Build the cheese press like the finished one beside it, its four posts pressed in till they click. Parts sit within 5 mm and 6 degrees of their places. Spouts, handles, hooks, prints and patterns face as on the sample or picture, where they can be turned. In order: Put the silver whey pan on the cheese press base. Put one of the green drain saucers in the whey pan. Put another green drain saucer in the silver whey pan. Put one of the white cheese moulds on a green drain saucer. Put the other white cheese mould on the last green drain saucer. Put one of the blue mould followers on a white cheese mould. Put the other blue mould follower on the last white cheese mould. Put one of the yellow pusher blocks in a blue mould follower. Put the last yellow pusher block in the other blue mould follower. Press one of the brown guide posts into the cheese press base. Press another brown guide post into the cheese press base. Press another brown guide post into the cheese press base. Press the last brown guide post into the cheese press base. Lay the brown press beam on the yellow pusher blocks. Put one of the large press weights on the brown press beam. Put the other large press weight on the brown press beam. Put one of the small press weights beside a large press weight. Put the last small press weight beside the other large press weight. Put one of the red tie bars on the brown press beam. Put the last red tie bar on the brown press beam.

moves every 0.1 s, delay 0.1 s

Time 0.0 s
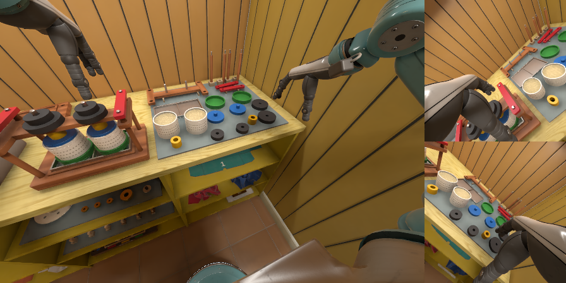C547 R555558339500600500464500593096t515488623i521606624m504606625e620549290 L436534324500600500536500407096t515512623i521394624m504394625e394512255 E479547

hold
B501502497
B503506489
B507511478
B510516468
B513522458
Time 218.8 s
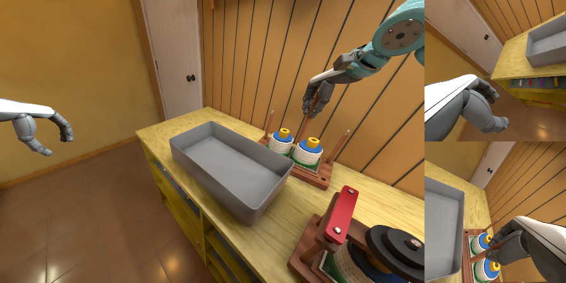C536 R573546350500600501495499600008t515535625i521558625m504560625e620525275 L397557325500600501501501400044t515482624i521423625m504423625e369525235 E492536

hold
hold
R495500510500499500500
R488501522500497500500
R481505534500496500500
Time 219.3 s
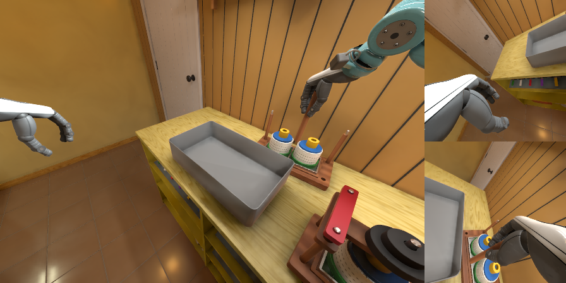C536 R571546353500600501494499600008t516535625i521558625m504560625e619524277 L397557325500600501501501400044t515482624i521423625m504423625e369525236 E492536

R477510541500495500500
R476517543501494500500
R478525542501495500500i500496498m500497499e473503526
R481534537501496500500t500507498e476508524
R483540532501496500500e480512519
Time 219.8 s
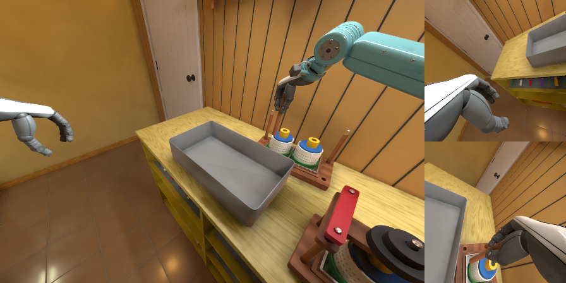C536 R560554374500600500485500599008t516535625i521557625m504560625e606523291 L397557325499600501501501400044t515482624i521423625m504423625e369525235 E492536

R486543526501496500500
R488544522501497500500
R491537517
R494527512501499500500
R496517507
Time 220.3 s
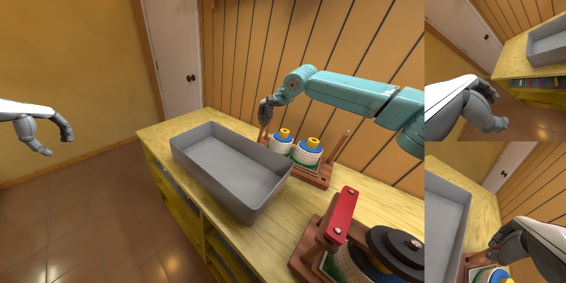C536 R554576386500600501480499598008t516535625i521557625m504560625e596532299 L397558325500600500501500400044t515482624i521423625m504423625e369525235 E492536

R497511505500499500500t501505499i500498500
R498506503
hold
Ri499497499
hold
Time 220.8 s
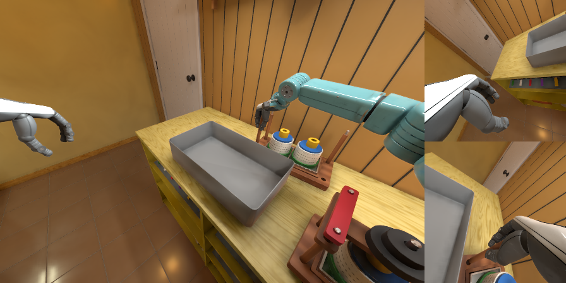C536 R552580388500600501479499598008t516535625i521558625m504559625e594535301 L397558326500600501501501400044t515482624i521423625m504423625e369525235 E492536

hold
hold
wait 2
R501503500
R501507500
R501510500
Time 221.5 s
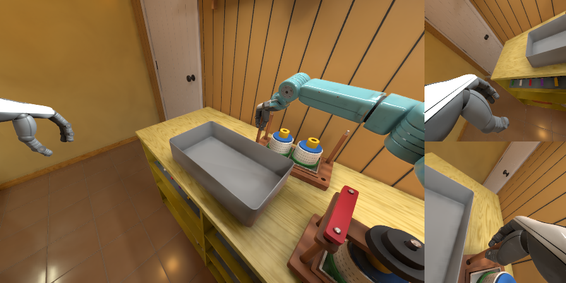C536 R553580388500600501479499598008t516535625i521558625m504559625e594535301 L397558326500600501501501400044t515482624i521423625m504423625e369525236 E492536

R500511500t499506498i500497499
R500512500
R500512500
R500512500
R500511500
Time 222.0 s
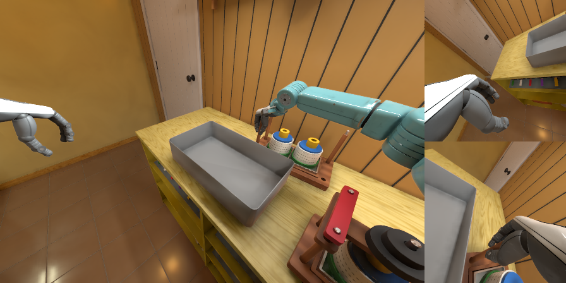C536 R553586388500600501479499598008t516535625i521558625m504559625e595537301 L397558326500600501501501400044t515482624i521423625m504423625e369525235 E492536

R500507500
hold
hold
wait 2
R500506500
R500512500
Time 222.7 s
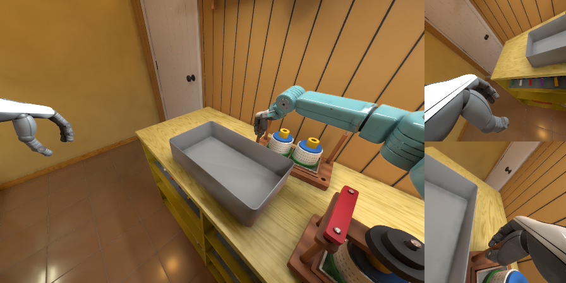C536 R553589388500600501479499598008t516535625i521558625m504559625e595539301 L397558326500600501501501400044t515482624i521423625m504423625e369525235 E492536

R500514500
R500516500i500497499e499503501
R500517500t500506498
R501520500t500507498m500497499
R502523500t500508498
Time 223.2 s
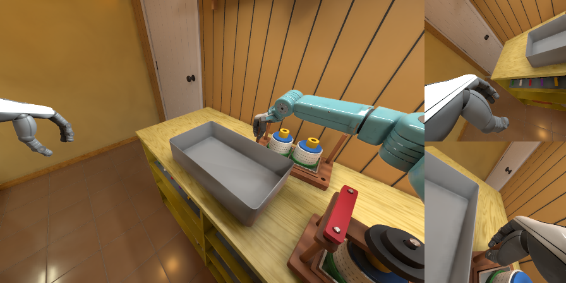C536 R552592389499600502479498598007t516535624i521556625m504559625e595540302 L397558326500600501501501400044t515482624i521423625m504423625e369525236 E492536

R502524499
R501524498
hold
hold
R502523498500500498500
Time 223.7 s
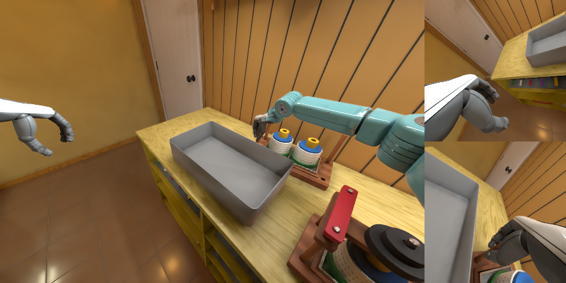C536 R552593389498600501479498598007t517534625i521555624m504557625e594541303 L397558326500600501501501400044t515482624i521423625m504423625e369525236 E492536

R502522498
R502516498
R501509499
R501503499
R501497500
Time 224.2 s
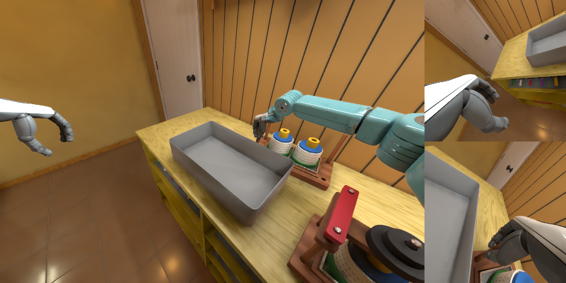C536 R552593389499600499479500598007t517535625i521556624m504558625e594540302 L397558325500600501501501400044t515482624i521423625m504423625e369525236 E492536

R500494500
R500491501
hold
hold
hold
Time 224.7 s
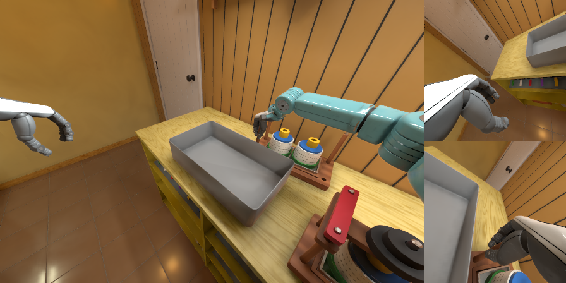C536 R552591388500600500479499598007t517536625i521556625m504559625e595539302 L397557325500600501501501400044t515482624i521423625m504423625e369525235 E492536

Rt499506498
R500499500t499502500i500499500m500499500
Rt500499500i500501500m500501500
R500498500t500499500i500502500m500501500
R500490500t500498500i500502500m500502500
R500480499t500498500i500503500m500503500
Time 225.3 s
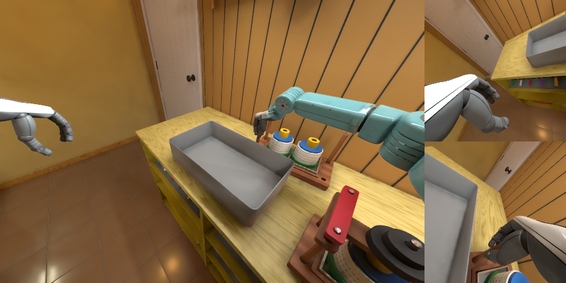C536 R552590389500600501479499598010t517534625i521558625m504560626e595539302 L397557325500600501501501400044t515482624i521423625m504423625e369525235 E492536

R500467499t500494499i500506500m500506499e499484498
R500457499t499492499i500508500m500507499e497479498
R500451495t498494500i500507501m500505500e498477497
R502451487
R505461471t499499500i500502500
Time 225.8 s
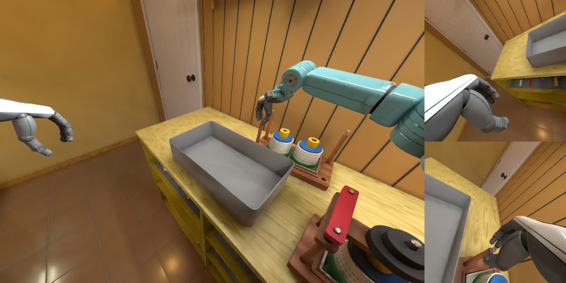C536 R552569387500600501479499598026t516526625i521567625m504568625e594531301 L397558325500600500501500400044t515482624i521423625m504423625e369525235 E492536

R507476455
R508491447499501500500
R508503446e536500469
R507516449
R507524453
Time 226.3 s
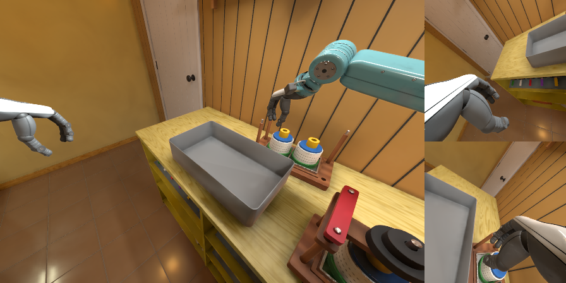C536 R556561363500600502480498598027t516525624i521568625m504568625e610526288 L397557325500600501501501400044t515482624i521423625m504423625e369525235 E492536

R506524463
R504518474
R501510487
R500504496
R500502500499500500500
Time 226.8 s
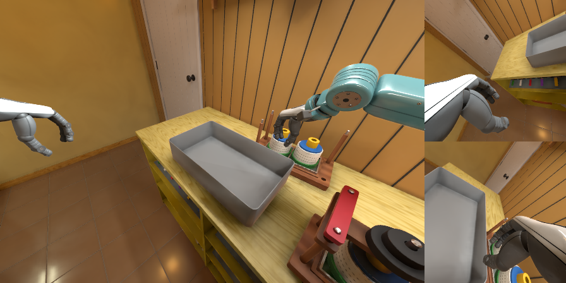C536 R558570348500600501480499598028t516525624i521568625m504568625e620532278 L397557325500600501501501400044t515482624i521423625m504423625e369525235 E492536

R500501500
hold
hold
B497497496
B487490484
B475481469
